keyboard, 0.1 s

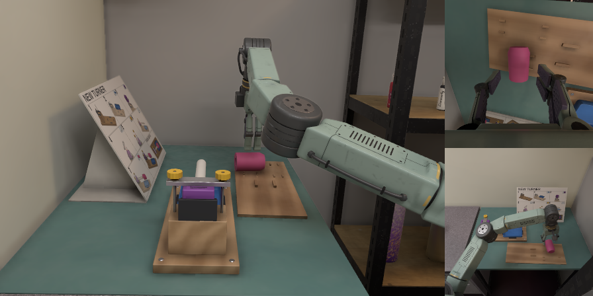R 86 286 1116, -1 99 16, 13 16 -98, 70. Base. Camera 392, 1 27 96, 100 -3 0

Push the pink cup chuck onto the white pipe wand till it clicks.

> f6 w1
